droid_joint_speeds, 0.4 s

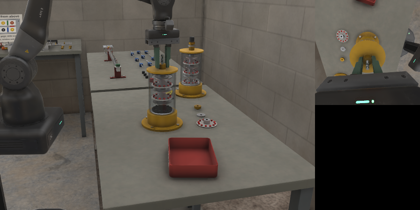R joints -8 31 77 0 72 -100, 568 7 227, 0 0 -100, -95 -31 0, 25. Torso joints 453. Base. Camera 527 -1110 475, 2 94 -34, 100 -2 0

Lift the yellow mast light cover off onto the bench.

[0.00, -0.09, -0.16, 0.00, 0.25, 0.00, 0.87, 0.000, 0.000, 0.000, 0.000]
